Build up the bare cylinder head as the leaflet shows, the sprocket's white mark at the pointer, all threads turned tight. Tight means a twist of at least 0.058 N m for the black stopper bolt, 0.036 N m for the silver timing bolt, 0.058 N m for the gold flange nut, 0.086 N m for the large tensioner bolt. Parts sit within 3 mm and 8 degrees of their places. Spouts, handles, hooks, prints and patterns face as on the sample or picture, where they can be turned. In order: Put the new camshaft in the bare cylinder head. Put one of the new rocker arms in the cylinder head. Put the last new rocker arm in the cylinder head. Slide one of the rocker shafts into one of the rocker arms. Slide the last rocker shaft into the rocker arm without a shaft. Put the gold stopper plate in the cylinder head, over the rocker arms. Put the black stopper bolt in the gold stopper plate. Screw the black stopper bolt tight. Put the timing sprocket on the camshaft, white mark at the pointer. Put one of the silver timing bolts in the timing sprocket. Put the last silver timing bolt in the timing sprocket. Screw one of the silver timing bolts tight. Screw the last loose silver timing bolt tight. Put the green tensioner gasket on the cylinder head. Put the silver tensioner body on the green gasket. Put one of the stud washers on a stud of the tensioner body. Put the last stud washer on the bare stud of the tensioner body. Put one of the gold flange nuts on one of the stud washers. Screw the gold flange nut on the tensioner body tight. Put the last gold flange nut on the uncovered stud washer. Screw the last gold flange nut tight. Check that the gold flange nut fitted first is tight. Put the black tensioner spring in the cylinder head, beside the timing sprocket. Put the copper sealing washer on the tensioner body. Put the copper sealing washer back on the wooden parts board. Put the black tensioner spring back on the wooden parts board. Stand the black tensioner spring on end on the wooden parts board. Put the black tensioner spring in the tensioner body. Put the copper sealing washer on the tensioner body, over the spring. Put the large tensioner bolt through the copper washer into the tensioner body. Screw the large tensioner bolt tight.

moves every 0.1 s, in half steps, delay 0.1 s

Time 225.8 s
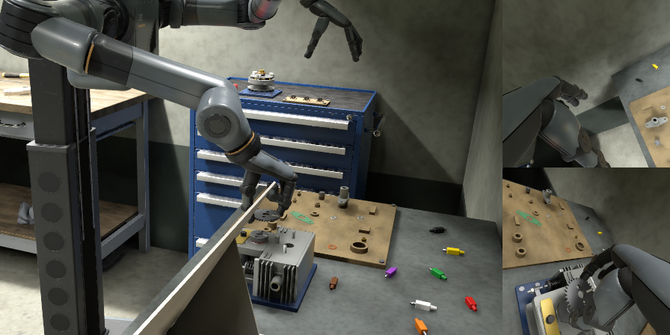C519 R514608479502600499593499537033t516510623i526573625m506545564r487542557e411529482 L555548596500600500400500509096t517513622i529394623m506393625r482393621e502529680

R493510493
R498504499499502502500
hold
hold
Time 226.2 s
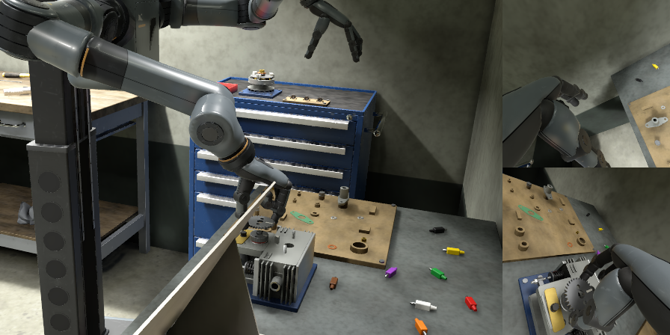C519 R513610478501600499593499536033t516510623i526573625m506545564r487542557e409529482 L555548595500600500400500509096t517513622i529394623m506393625r482393621e502529680

hold
hold
R500502500
R500506500500498500500
R500514500
